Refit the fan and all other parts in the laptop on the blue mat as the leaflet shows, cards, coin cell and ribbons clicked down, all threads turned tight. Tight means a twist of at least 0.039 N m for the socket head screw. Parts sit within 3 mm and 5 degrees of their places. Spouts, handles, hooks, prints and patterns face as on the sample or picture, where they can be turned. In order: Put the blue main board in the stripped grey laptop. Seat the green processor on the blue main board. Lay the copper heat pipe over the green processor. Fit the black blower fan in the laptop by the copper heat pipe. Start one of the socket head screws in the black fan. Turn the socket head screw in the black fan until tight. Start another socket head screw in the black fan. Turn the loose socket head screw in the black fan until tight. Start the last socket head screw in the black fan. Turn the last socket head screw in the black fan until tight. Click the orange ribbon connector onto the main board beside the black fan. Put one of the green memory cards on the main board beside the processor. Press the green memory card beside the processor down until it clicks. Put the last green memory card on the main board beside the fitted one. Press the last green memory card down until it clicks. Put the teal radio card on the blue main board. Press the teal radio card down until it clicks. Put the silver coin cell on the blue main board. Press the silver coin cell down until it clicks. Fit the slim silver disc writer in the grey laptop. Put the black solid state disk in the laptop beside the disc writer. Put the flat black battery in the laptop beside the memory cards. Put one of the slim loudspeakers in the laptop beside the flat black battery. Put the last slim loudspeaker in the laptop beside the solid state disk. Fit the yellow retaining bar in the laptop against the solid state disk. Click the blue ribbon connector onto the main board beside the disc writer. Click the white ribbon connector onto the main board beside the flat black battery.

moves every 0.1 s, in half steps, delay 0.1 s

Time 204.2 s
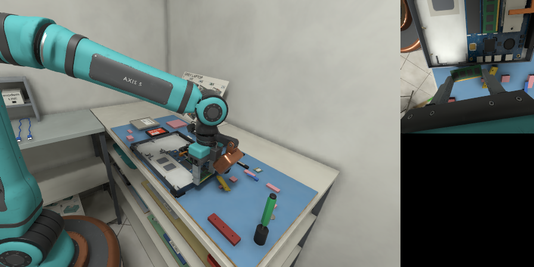C526 R506593368500600500551500586067

R467498562502392499500
R467498561502392499500
R465498565500392500500
R464498566502396500500
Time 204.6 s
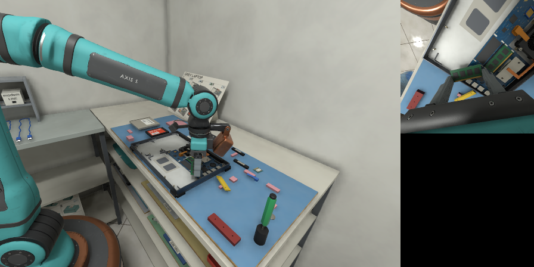C526 R501593379500600500491500600067

R464500565502410500500
R468504559502428501500
R475506546500456500500
R484508530500478500500
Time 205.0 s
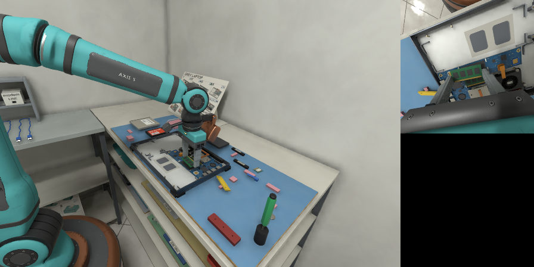C526 R495594390500600500440500580067

R490508515
R495506506
hold
hold
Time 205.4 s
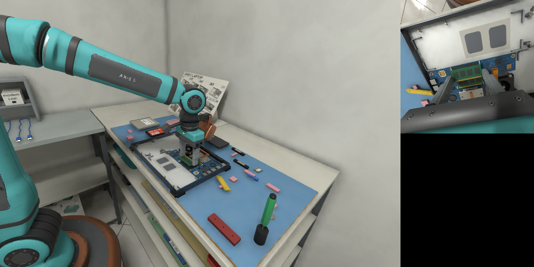C526 R493595393500600500436500577067

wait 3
R498498499
R500498497
hold
R498498499
hold
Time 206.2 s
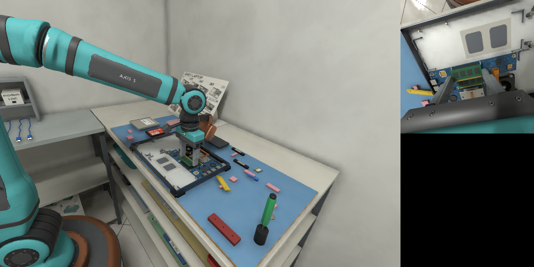C526 R493595393500600500436500577067

hold
R497506500
R497514500
R497518500
R498514499
R498508499
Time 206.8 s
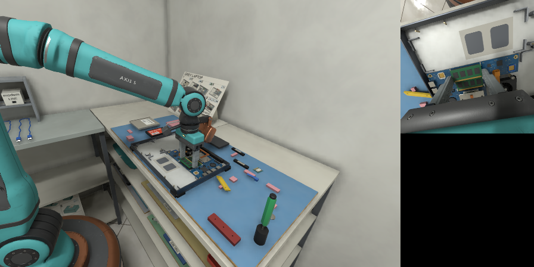C526 R493598393500600500436500577067

hold
hold
R497498500500500500510
R497498500500500500505
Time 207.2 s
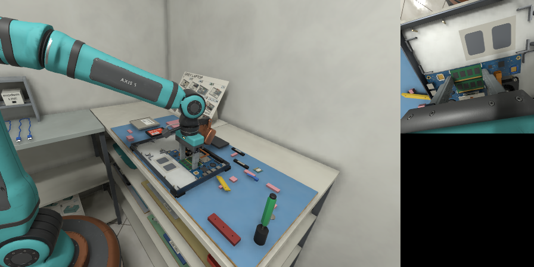C526 R493599393500600500436500577067

hold
R500498500
hold
R498494499
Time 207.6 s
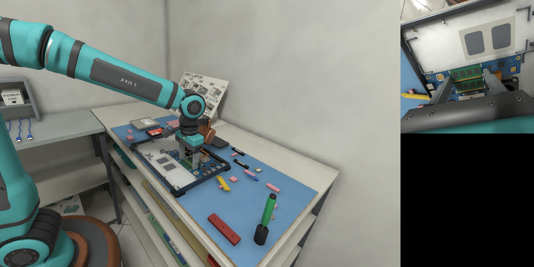C526 R493599393500600500436500577072

R498488499
R498488499
R500492500500500500468
hold
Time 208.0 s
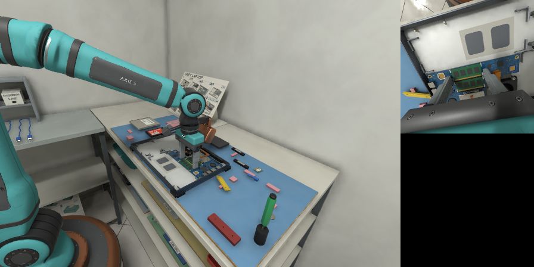C526 R493598393500600500436500577070

R497500500
R497502500
R497504500
R498508499
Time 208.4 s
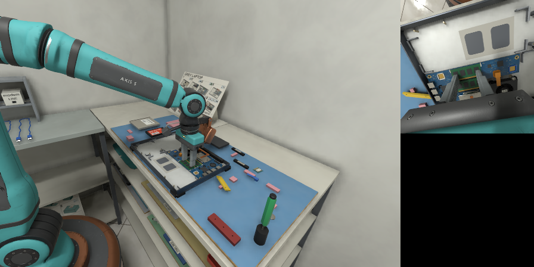C526 R493598393500600500436500577040

R498512499
R498514499
R498520499
R498522499
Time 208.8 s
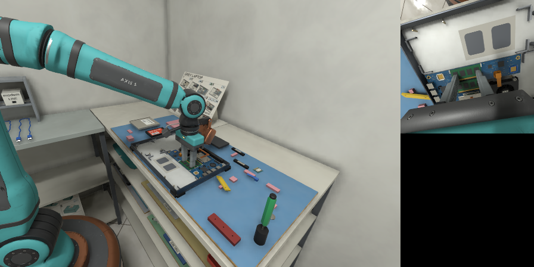C526 R493599393500600500436500577040

R498526499
R498528499
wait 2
R498516499
R498504499
R498490499
R503474500
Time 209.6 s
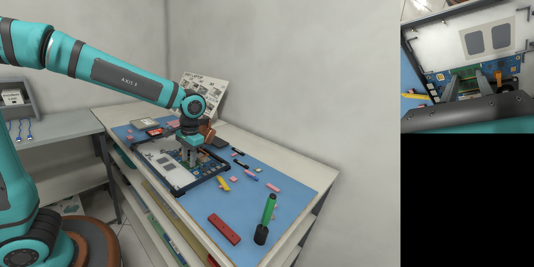C526 R493599393499600500436500577040

R524464499
R551466498501502498495
R591480498500506500500
R619490498500508500500
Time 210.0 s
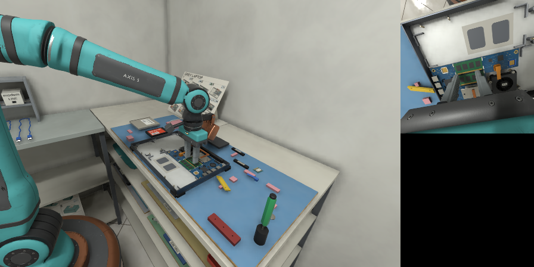C526 R497594393500600500436500577035

R636496497500510500500
R639498498500510500500
R640498499501512498500
R638498498500512497500
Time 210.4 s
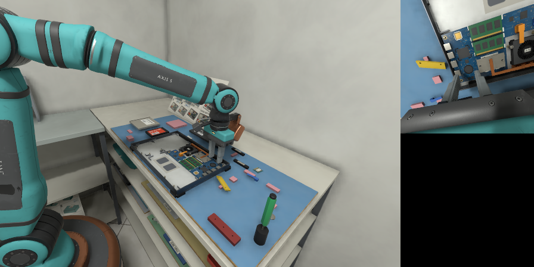C526 R525593393499600500441499581035

R637498497500510497500
R632500498498508499500
R613508500500506500500
R585514500
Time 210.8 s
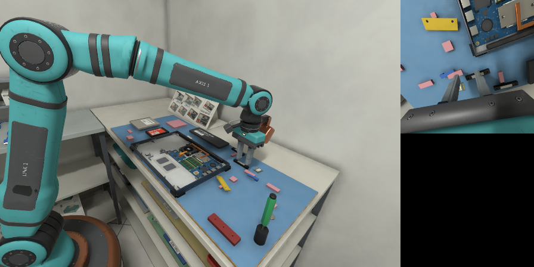C526 R551593392499600500447500585035

R552514499501502498500
R526514500
R509510501
R502506501
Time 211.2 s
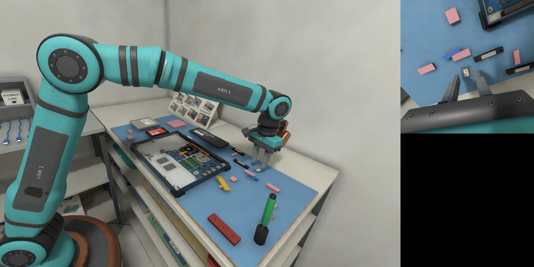C526 R560597392499600501448499585035

hold
hold
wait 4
R496496502
hold
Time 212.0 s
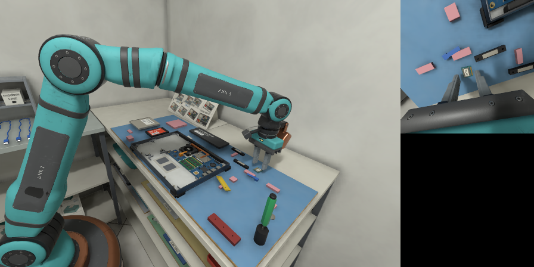C526 R561598392500600501448499585035

hold
hold
R497510501
R497522501498500499500
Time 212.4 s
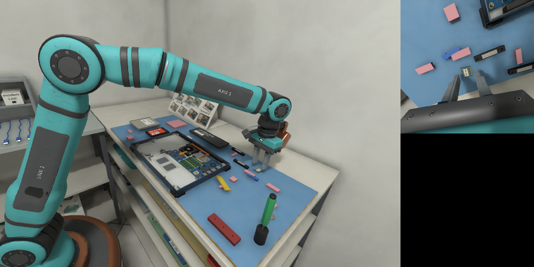C526 R561598393500600501448499585035

R498526499
R498520499
R497510501
R497504501
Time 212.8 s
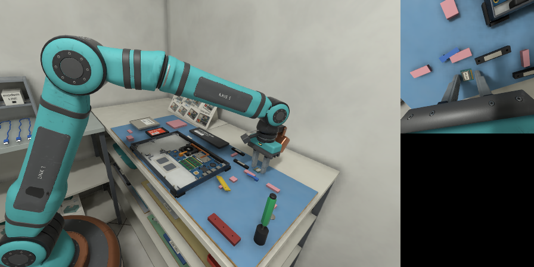C526 R561602392500600500448500585035

R497500501
R497500501500500500487
R497498501
hold
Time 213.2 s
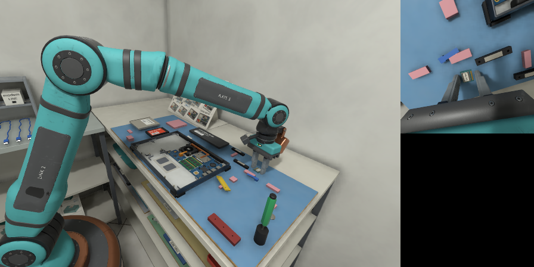C526 R561603392500600500448500585035

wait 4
R497496501500500500496
hold
hold
R497490501
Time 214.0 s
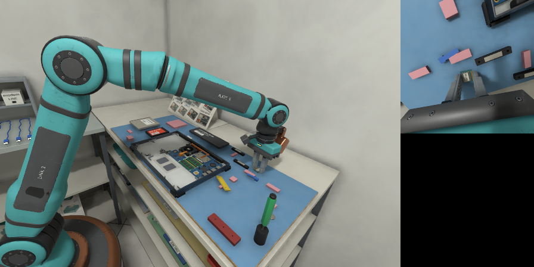C526 R560603392500600500448500585025

R497480501
R493466500500508500500
R480456497500522500500
R449454496500544500500
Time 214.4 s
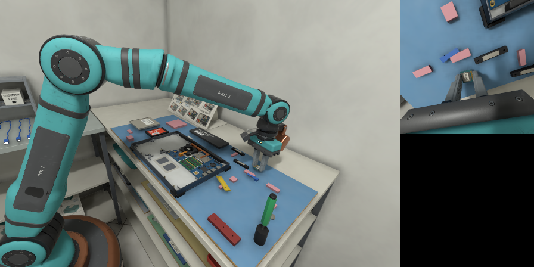C526 R560599392500600500451500587025

R416458491500566500500
R394472488498584499500
R385486486498596499500
R385496487500600500500
